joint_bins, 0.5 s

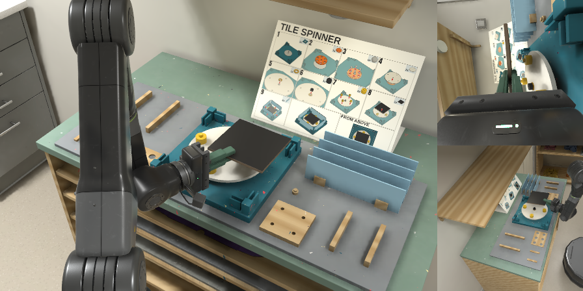R joints -34 52 116 58 -80 79, 521 44 132, 92 -38 -6, -5 2 -100, 7. Torso joints 494. Base. Camera -214 -396 888, 64 41 -65, 53 -85 -1

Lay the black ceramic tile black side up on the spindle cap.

104 143 98 153 128 113 1 128 128 128 128
